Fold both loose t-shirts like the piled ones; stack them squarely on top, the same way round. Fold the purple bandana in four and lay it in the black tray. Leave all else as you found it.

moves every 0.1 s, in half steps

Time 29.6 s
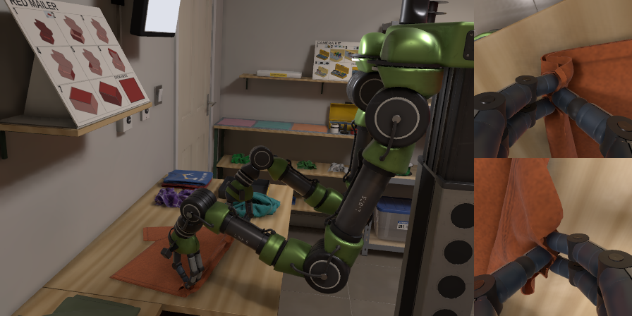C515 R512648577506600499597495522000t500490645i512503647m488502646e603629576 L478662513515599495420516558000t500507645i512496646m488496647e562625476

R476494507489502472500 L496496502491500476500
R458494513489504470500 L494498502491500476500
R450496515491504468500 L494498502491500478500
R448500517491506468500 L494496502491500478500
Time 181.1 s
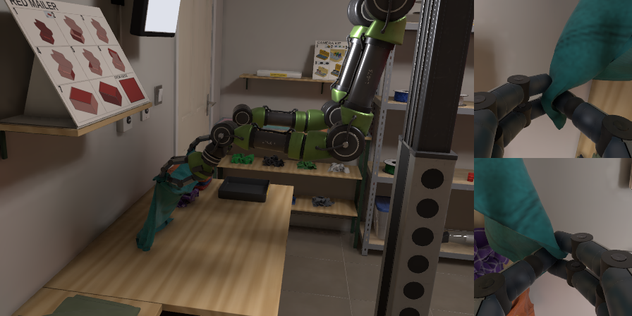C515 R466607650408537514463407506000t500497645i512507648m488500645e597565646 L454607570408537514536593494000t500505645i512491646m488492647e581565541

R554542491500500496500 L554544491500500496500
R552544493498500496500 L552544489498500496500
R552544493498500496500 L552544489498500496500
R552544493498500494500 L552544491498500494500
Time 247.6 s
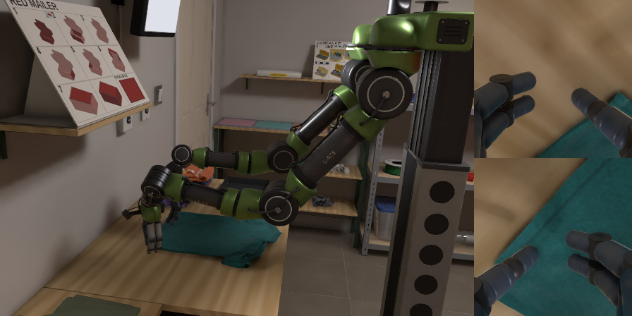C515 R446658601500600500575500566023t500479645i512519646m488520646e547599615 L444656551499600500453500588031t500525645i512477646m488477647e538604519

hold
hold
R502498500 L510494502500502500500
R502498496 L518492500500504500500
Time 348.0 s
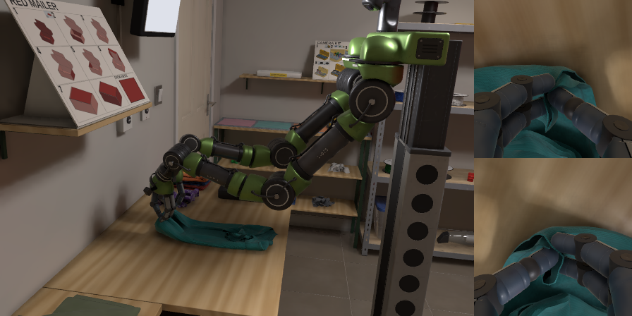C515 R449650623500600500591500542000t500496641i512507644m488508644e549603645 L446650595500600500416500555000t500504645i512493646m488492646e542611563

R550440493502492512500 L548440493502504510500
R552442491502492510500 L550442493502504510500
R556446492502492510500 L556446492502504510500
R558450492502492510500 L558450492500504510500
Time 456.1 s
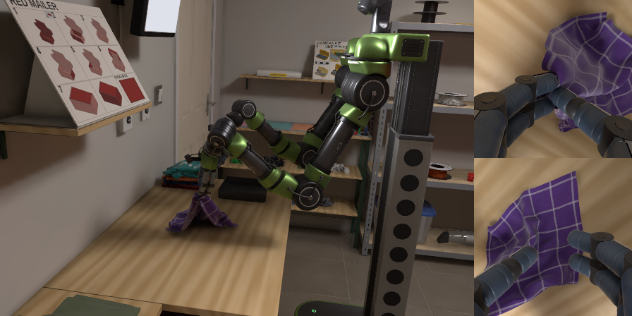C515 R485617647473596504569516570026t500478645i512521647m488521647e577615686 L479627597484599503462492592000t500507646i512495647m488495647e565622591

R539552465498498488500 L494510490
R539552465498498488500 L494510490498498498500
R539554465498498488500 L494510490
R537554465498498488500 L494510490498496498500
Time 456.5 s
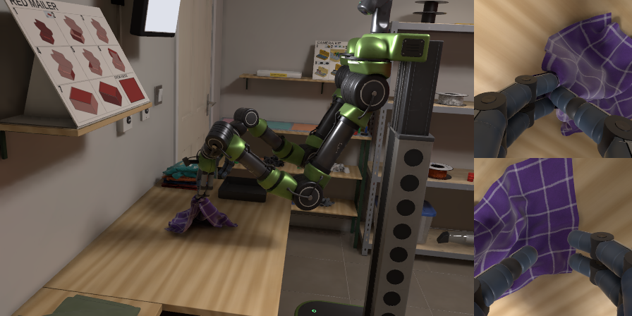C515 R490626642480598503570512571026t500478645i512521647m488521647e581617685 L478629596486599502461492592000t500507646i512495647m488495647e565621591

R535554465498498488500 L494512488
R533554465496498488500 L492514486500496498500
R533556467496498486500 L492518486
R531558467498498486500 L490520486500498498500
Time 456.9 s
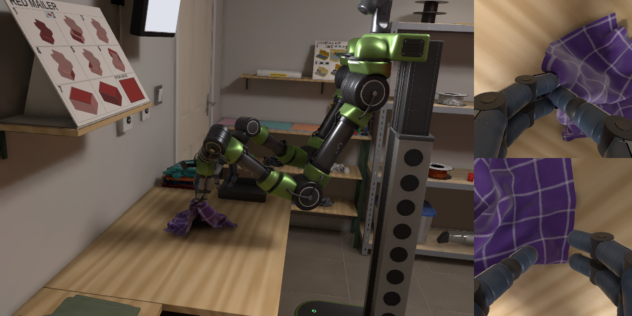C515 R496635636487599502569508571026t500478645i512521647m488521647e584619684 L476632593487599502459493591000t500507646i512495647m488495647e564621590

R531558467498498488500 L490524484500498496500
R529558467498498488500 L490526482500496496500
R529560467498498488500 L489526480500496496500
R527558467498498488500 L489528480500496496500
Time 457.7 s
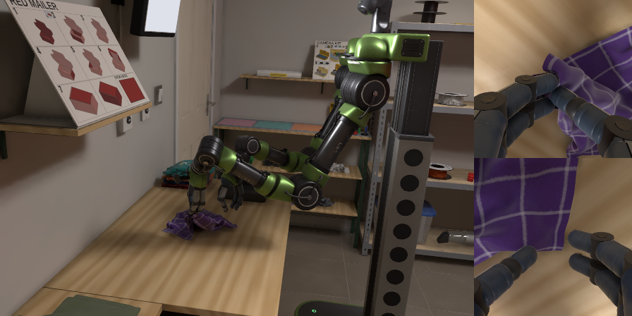C515 R503652626499600500568501573026t500478645i512521647m488521647e586620683 L472640587490600501455495589000t500507646i512495647m488495647e563620588

R508518492 L498508494
hold
R502502500
hold
hold
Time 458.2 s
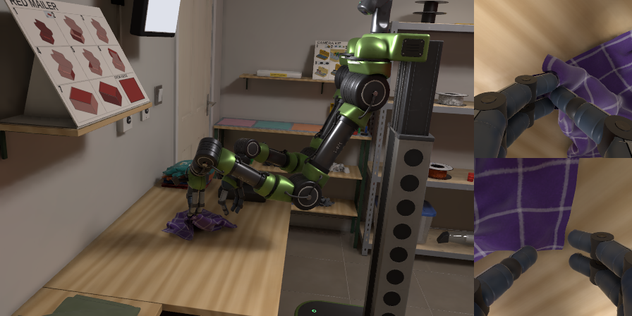C515 R503654625500600500568500573026t500478645i512521647m488521647e587620683 L472641587491600501455495589000t500507646i512495647m488495647e563620588

hold
hold
hold
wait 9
R496506492500502500500t500499500i500501500m500501500
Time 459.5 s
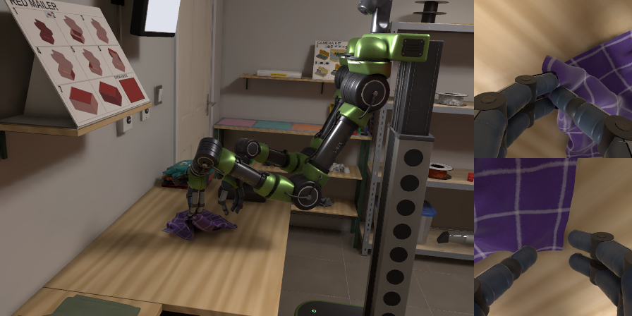C515 R503654625500600500568500573026t500478645i512521647m488521647e587620683 L472641587491600501455495589000t500507646i512495647m488495647e563620588

R492514486
R489524480500504500500
R490528482498504500500
R492532486
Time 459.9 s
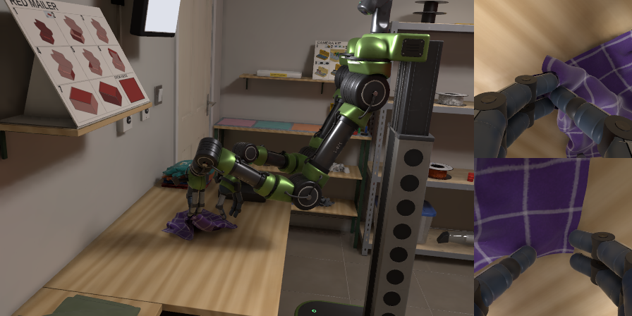C515 R502658622500600500570500572028t500477645i512522647m488522647e585618681 L472641586491600501455495589000t500507646i512495647m488495647e563620588

R498536492
R500538498500502500500 L502498502
R502538500
R502528502
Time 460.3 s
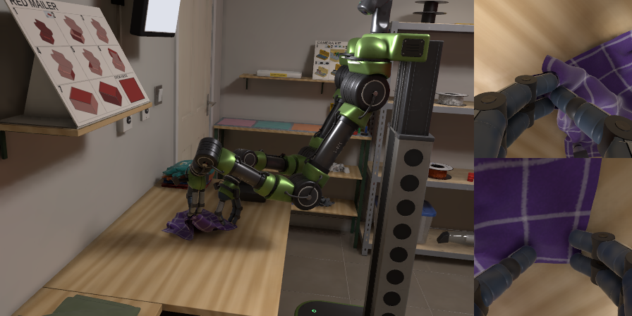C515 R501664621501600500570500571028t500477645i512522647m488522647e585618681 L472641587491600501455495589000t500507646i512495647m488495647e563620588

hold
hold
hold
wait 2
R502500500
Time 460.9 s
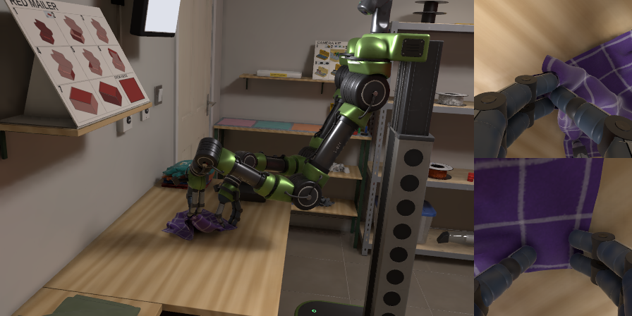C515 R501666621500600500570500571028t500477645i512522647m488522647e586619681 L472641587491600501455495589000t500507646i512495647m488495647e563620588

R502504500
R502506500
R502506500
R504508502
Rm500501500
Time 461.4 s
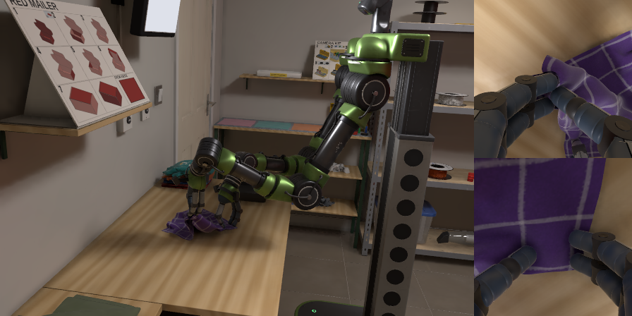C515 R501666621500600500570500571028t500477645i512522647m488522647e585618681 L472641587491600501455495589000t500507646i512495647m488495647e563620588

hold
Ri500501500m500501500
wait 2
Rt500505500i500496500m500496500
hold
Rt500505500
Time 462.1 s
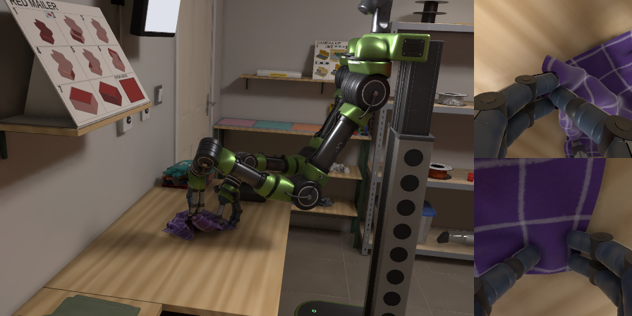C515 R501666621500600500570500571022t500481645i512520646m488519646e585618681 L472641587491600501455495589000t500507646i512495647m488495647e563620588

Rt500505500i500496501m500496501
Rt500505500
Rt500505500i500496501m500496501
Rt500505500i500495500m500495500
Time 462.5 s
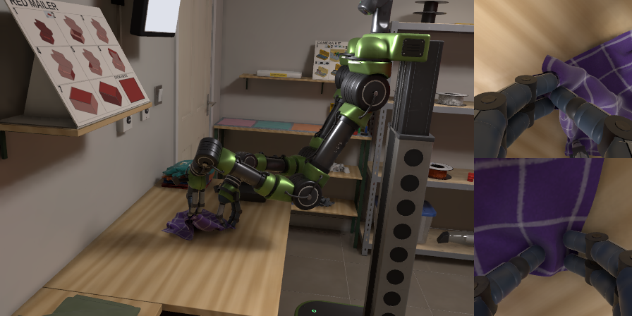C515 R501666621500600500570500571014t500485646i512516647m488516647e586618681 L472641587491600501455495589000t500507646i512495647m488495647e563620588

Rt500505500i500495500m500495500
Rt500505500i500495500m500495500
Rt500505500i500495500m500495500
R504506502t500506500i500495500m500495500
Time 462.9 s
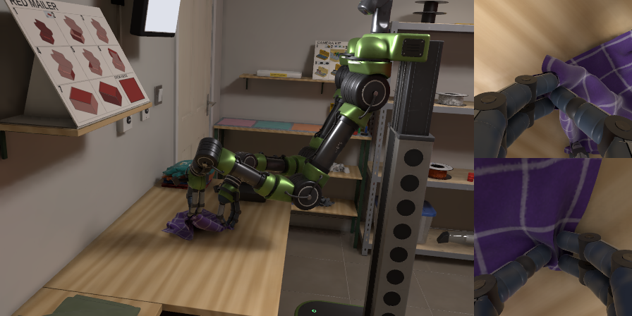C515 R501666621500600500570500571004t500490646i512511647m488511647e586618681 L472641587491600501455495589000t500507646i512495647m488495647e563620588

Rt500506500i500495500m500495500
Rt500500499i500495500m500495500
Rt500499499i500495500m500495500
Ri500494500m500494500
Ri500495500m500494500
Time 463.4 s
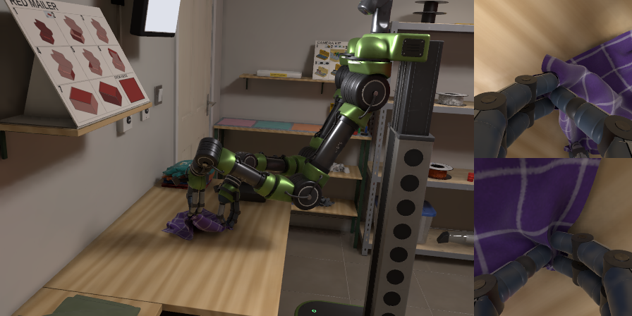C515 R501666621500600500570500571000t500490646i512506647m488505647e586619681 L472641587491600501455495589000t500507646i512495647m488495647e563620588

R502506502i500494500
Rt500507497i500496498m500496498
Rt500516493i500490495m500490495
Rt500524488i500485491m500484491
Rt500524487i500483491m500483491
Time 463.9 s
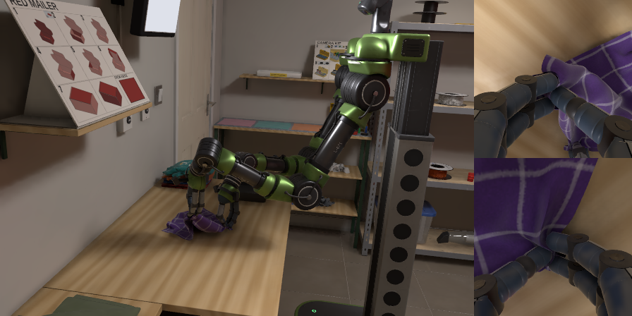C515 R501666621500600500570500571000t500491645i512503646m488502646e585618681 L472641586491600501455495589000t500507646i512495647m488495647e563620588

hold
hold
Rt500522488i500485492
hold
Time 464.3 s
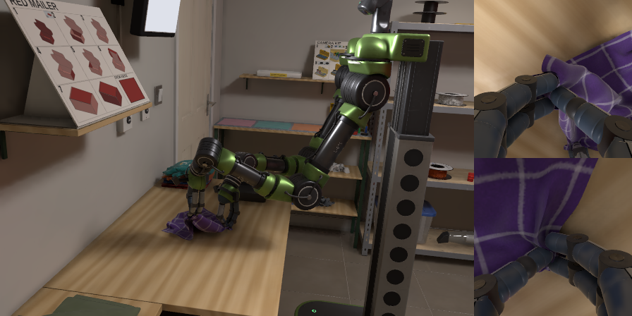C515 R501666621500600500570500571000t500491645i512502646m488502646e585618681 L472641587491600501455495589000t500507646i512495647m488495647e563620588

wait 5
R504500504 L502496500
R506494506 L502492500500498500500
R506484508500500502500 L504488500500498502500
R506472510 L506482500500496502500
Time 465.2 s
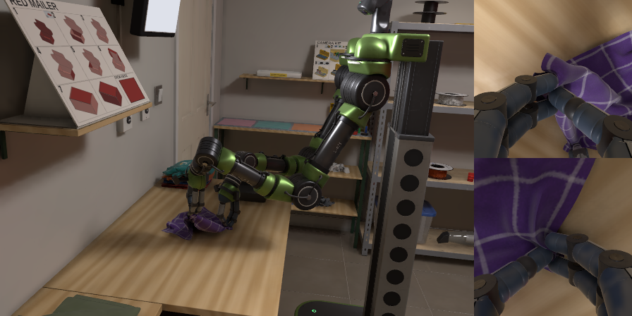C515 R501665622500600500570500571000t500491645i512502646m488502646e586619681 L472640586491600501454495589000t500505645i512495647m488500644e563620588

R506460512500502504500 L508478498500496504500
R506454514502502504500 L508476498500496504500
R506456514 L506478498502496504500
R506460514502500504500 L506480500t500479488
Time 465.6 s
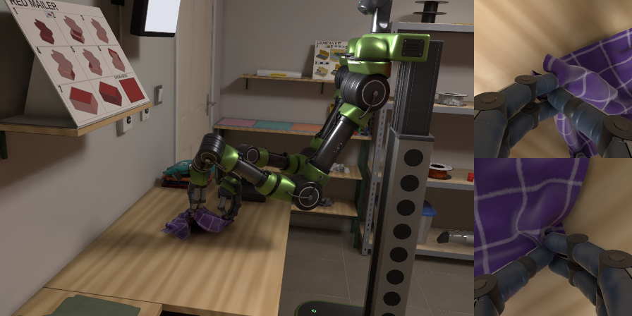C515 R502659623498600500571501571000t500492645i512502646m488502646e587619682 L473637586489599502452493588000t500504645i512495647m488500644e563620588

R506466512 L504482500
R506474510 L504486500500498502500
R504482506
hold
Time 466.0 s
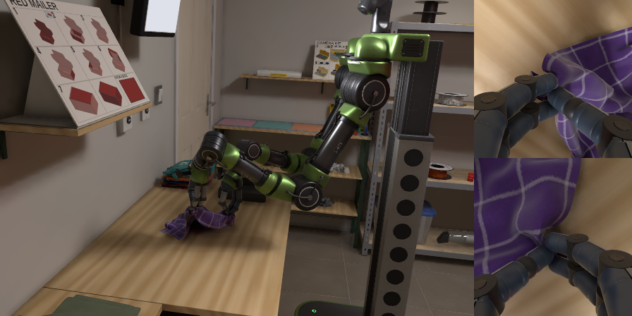C515 R502655625497600500571502571000t500492645i512502646m488502646e587620683 L473635586488599502452493587000t500504645i512495648m488500644e563620588

hold
hold
hold
hold
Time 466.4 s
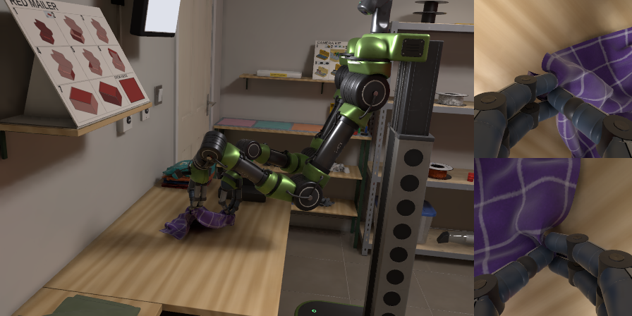C515 R502655625497600501571502571000t500492645i512502646m488502646e587620682 L473635586488599502452493587000t500504645i512495648m488500644e563620588

hold
hold
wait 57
R502492502500500502500 L502494502
R502484504500498504500 L504492504500498500500
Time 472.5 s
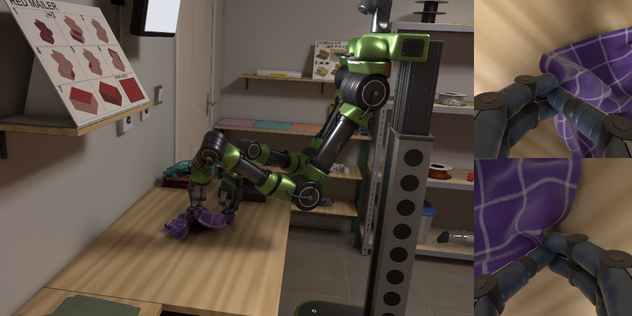C515 R502654625497600501571502571000t500492645i512502646m488502646e587620682 L473635586488599502452493587000t500504644i512495648m488500644e563620588

R502472508502498506500 L504488506500498502500
R502460512502496508500 L504486508502496502500
R502448516502496508500 L504482510502496504500
R501442520502494510500 L506480510502494504500
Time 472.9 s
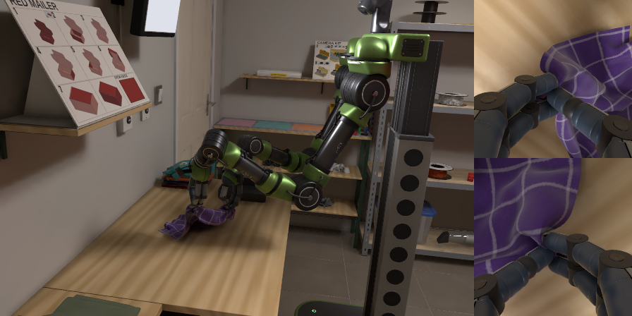C515 R502649626493600501569504572000t500492645i512502646m488502646e588620683 L473633587487599502450492586000t500504644i512494648m488500644e563620588

R499438524502494510500 L506478512502494506500
R497438526502494512500 L506478514502494506500
R495438528504494512500 L506476516502494506500
R493440528504494512500 L506476516502494506500
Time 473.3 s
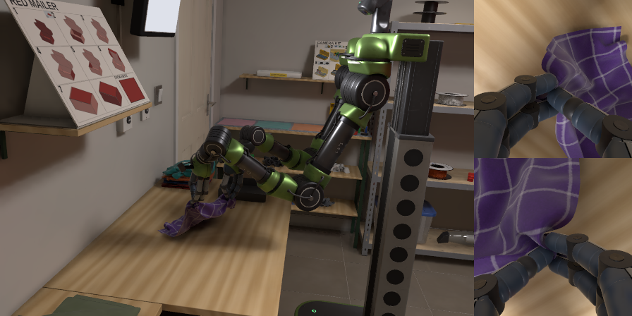C515 R501640630487599502567507574000t500492645i512502646m488502646e588620684 L474630588484599503448489585000t500504644i512494648m488500644e564621589

R491440530504492510500 L506474518502492506500
R491440532504492510500 L506474518502492506500
R491442534504492510500 L505472520502492506500
R489444536504492510500 L505472522502492506500
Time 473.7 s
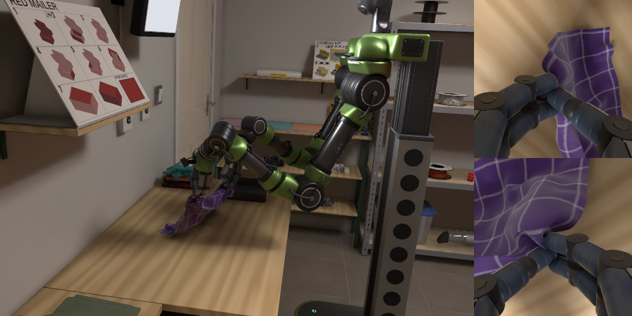C515 R500631634481598503563510577000t500492645i512502646m488502646e586620684 L474626591481598503445487582000t500504644i512494648m488500644e565621590

R487446540504492510500 L503472524504492506500
R485448542504492508500 L501472524504492506500
R483450544504492508500m500484491 L499472526504492508500
R479454543504490508500 L499472528504492508500
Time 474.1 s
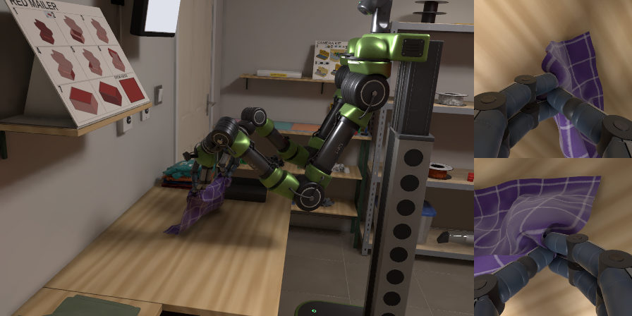C515 R497623640476597504559511580000t500492645i512502646m488502646e584619685 L474622595477597504442483579000t500504644i512494648m488500644e566622591

R477456545504490508500 L497472528504492508500
R475458547504490508500 L495472528502492508500
R473460547504492506500 L493474530502494508500
R473462547504492506500 L493474532502494508500
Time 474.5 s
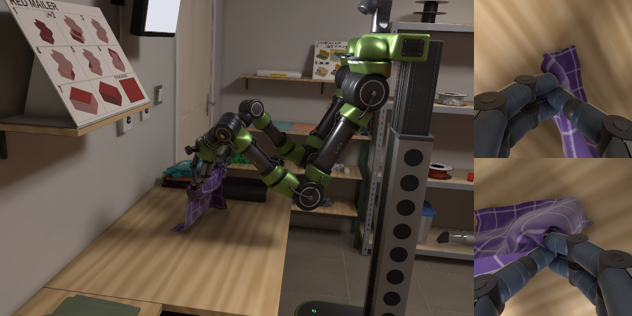C515 R492616647472596505554512583000t500492645i512502646m488502646e580618687 L473618599473596504439479577000t500504644i512494648m488500644e566622592

R471464547504492506500 L491474532504492508500
R471464549504492506500 L491474532504492506500
R471466549504492506500 L491474532504492506500
R471466551504492506500 L489474532504492506500
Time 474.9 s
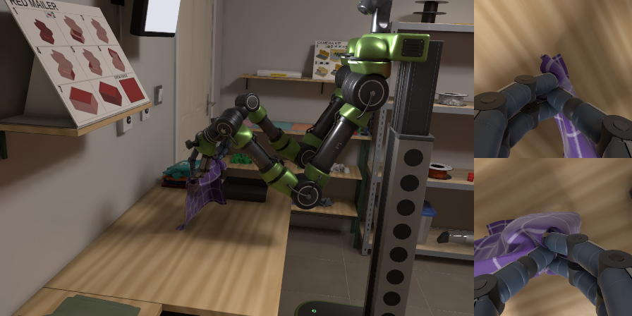C515 R487611655469595505550512586000t500492645i512502645m488502646e576616689 L471614604469595505437476574000t500504644i512494648m488500644e565622594

R469468551504492506500 L489476534504492506500
R467468551504492504500 L489476534504492506500
R467470551504492504500 L487476534504492506500
R467470551504492504500 L485476536504492504500
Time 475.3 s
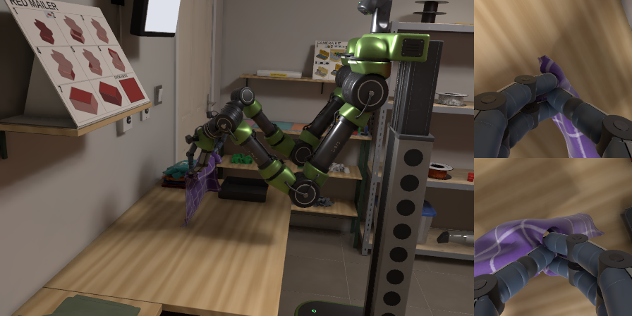C515 R482606662466594506546511588000t500492645i512502645m488502646e571613692 L469611609466594506435472570000t500504644i512494648m488500644e564621596

R467472551504492504500 L481478536504492504500
R465474551502494504500 L481480536504492504500m500512494
R467478549502494504500 L481482532502492504500
R471482545 L481484528502492504500
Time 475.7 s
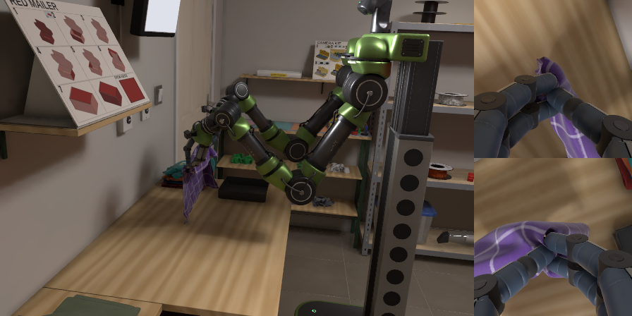C515 R476602670464593505542511590000t500492645i512502645m488502646e567610695 L466608614464593506432469567000t500503644i512494648m488500644e561620599

R477484535502496502500 L485488524502492502500
R481488528 L490492516
R490492518 L494494508
hold
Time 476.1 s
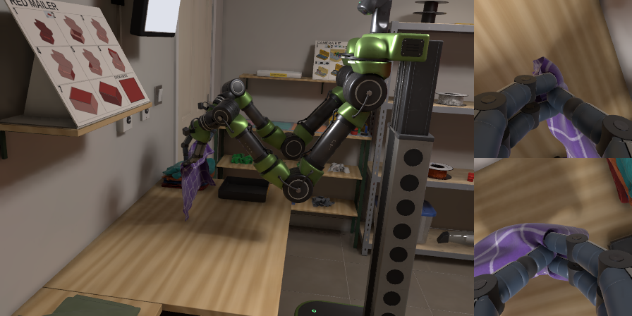C515 R472600674463593505540511591000t500492645i512502645m488502646e564608697 L463606618463593507431468564000t500503644i512494648m488500644e559619600

R500496506502500500500 L500498500
hold
L502500498
hold
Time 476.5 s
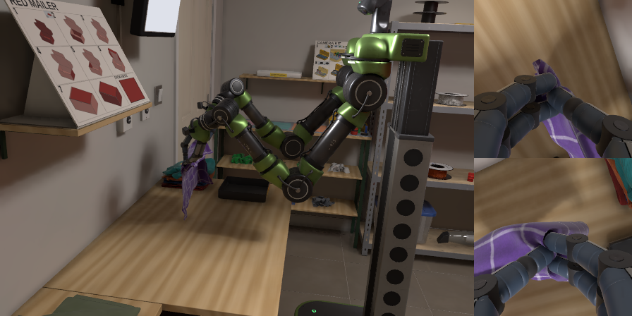C515 R472600675463593506540510591000t500492645i512502646m488502646e563608697 L463606618463593506430468564000t500503644i512494648m488500644e559619600

R504500504
Li500521489
hold
hold
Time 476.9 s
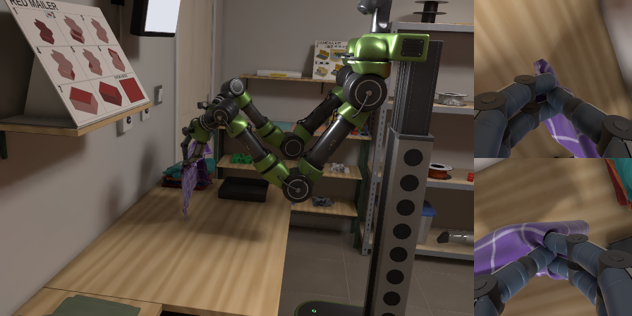C515 R472600675463593506540510591000t500492645i512502646m488502646e563608697 L463606618463593506430468564000t500503644i512494648m488500644e559619600

hold
hold
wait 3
R502498502502498500500
R500500502502494500500 L500500498
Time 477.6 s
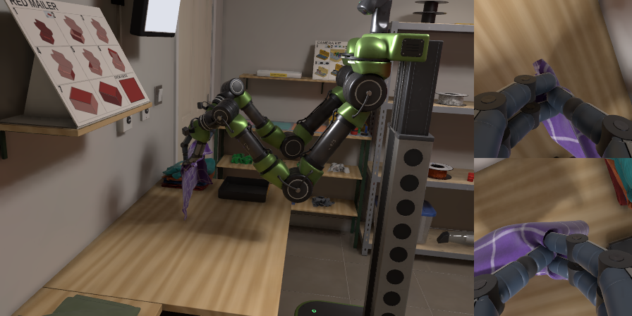C515 R472600675463593506540510591000t500492645i512502645m488502646e563608697 L463606618463593506430468564000t500503644i512494648m488500644e559619600

R498500502504488498500 L498500498498500498500
R496500504506482496500 L494500500
R494500504510478496500 L492502500498500496500
R492500504510474494500 L492502502498500496500
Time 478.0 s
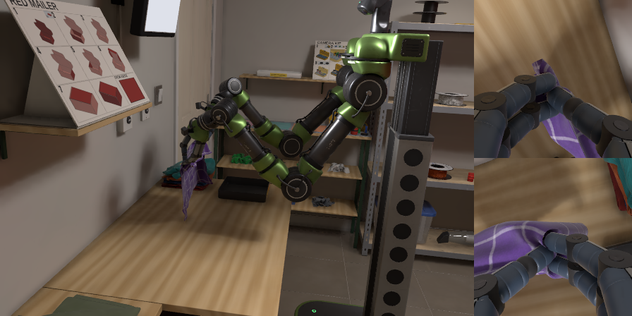C515 R471600675464593505532507594000t500492645i512502645m488502646e562606698 L462606618464593506430469564000t500503644i512494648m488500644e558618601

R492500504512472494500 L492502500498500494500
R492502504510470494500 L490502500498500494500
R492502504510470494500 L490502500498500494500
R492502504510468494500 L490502502
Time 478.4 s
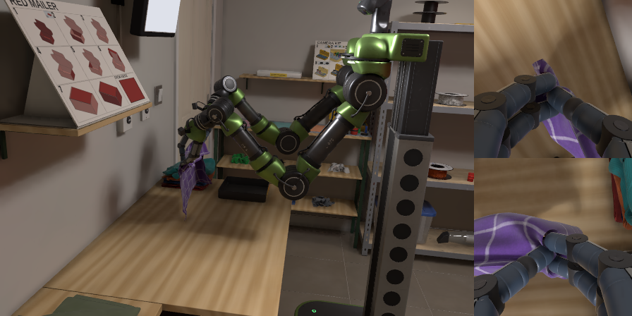C515 R469601675466594505517501599000t500492645i512502645m488502646e558603698 L460607619467594506429472565000t500503644i512494648m488500644e556617601

R490502504512468494500 L492502502498498496500
R490500504512468494500 L492502502498498494500
R492500504510470494500 L490502500498500494500
R492500502510470494500 L490502500498500494500
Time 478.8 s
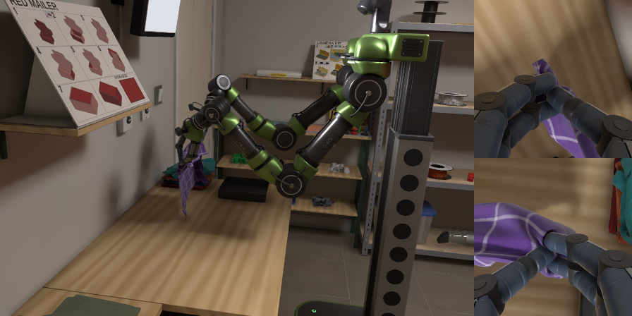C515 R467601675468594505500494600000t500492645i512502645m488502646e554599698 L459607619470595505428474565000t500503644i512494648m488500644e554615601

R492502502510470494500 L490502500498500494500
R490502502510470494500 L492502502
R492500504508472494500 L492502502498500496500
R494500504508474496500 L492502502498500496500
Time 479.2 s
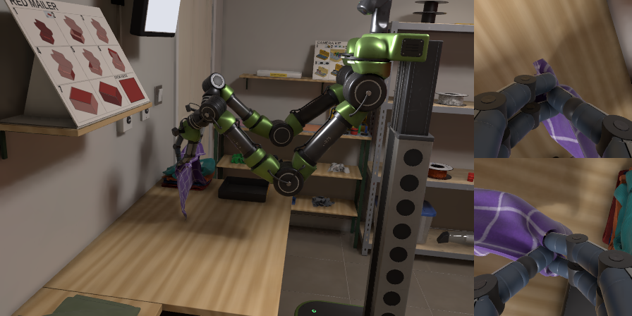C515 R465602675470595505484490598000t500492645i512502645m488502646e551595698 L457608620472596505428476565000t500503644i512494648m488500644e552614602

R496500504506478496500 L494500500
R498500502506484496500 L496500500498500498500
R500498502504490498500 L500500498498500498500
hold
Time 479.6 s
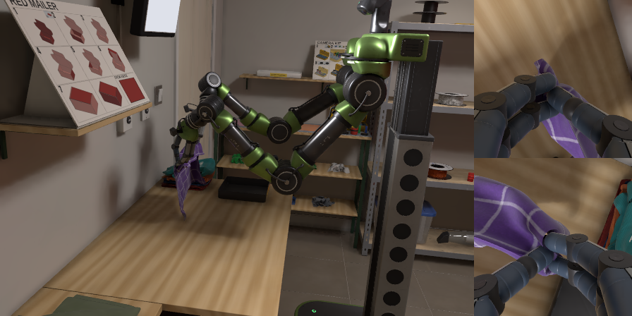C515 R464602675471596505474487596000t500492645i512502646m488502646e549592698 L456608620474596504427478565000t500503644i512494648m488500644e550613602

R502500502
hold
hold
R504500502
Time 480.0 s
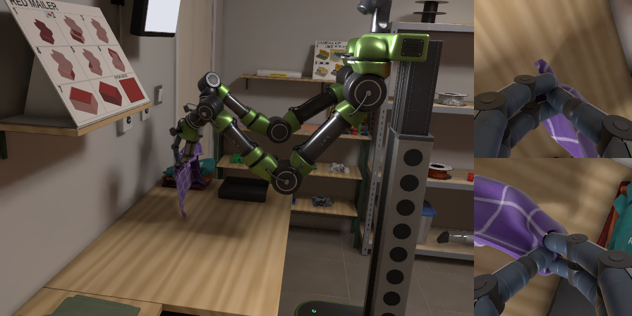C515 R464602675471596505473487595000t500492645i512502646m488502646e549592698 L456608620474597504427478565000t500503644i512494648m488500644e550612602

hold
hold
hold
hold
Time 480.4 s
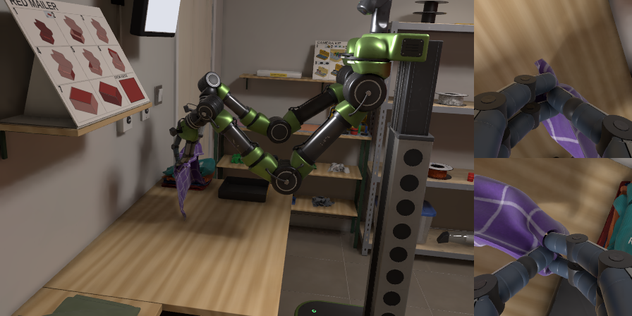C515 R464602675471596505473487595000t500492645i512502646m488502646e549592698 L456608620474597504427478565000t500503644i512494648m488500644e550612602

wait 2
R504504500500502500500 L502500498
R504510500500504500500 L502502496
R506518496498506498500 L504504494
R506526494498508498500 L504506490
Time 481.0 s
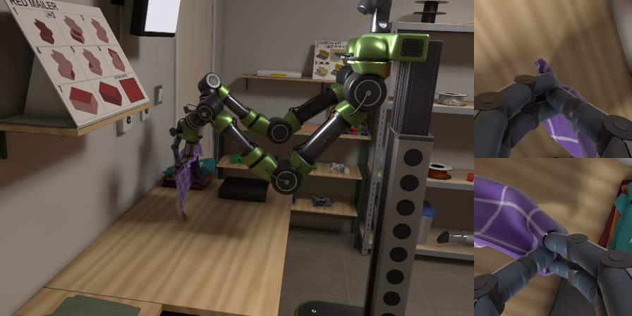C515 R464603675471596505474487596000t500492645i512502646m488502646e550593698 L456608620474597504427478565000t500503644i512494648m488500644e550613602

R506532488496512498500 L506508486
R508536486496516498500 L506510484
R510536482494518498500 L509512480
R511538478494520500500 L511514476
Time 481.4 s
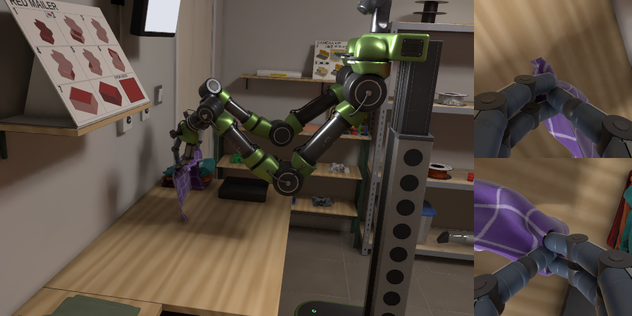C515 R465608673473596505481490598000t500492645i512502646m488502646e552595697 L456610618474597504427478565000t500503644i512494648m488500644e551613601

R513534472494520500500 L511516472
R515532468494522500500 L513518468
R515528466494522500500 L513520466500500498500
R515524464494522500500 L515522464
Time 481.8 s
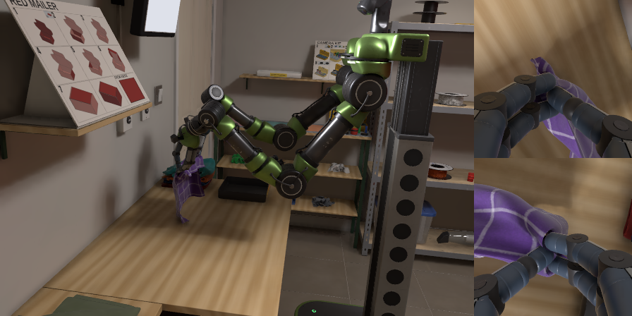C515 R467613668473596504492493599000t500492645i512502646m488502646e556599696 L458613613475597504427478565000t500503644i512494648m488500644e554615599

R515522464494520500500 L515522464
R517520464494520500500 L517522464500500498500
R519522466494520500500 L517524466
R519524468494520498500 L519524468498500498500
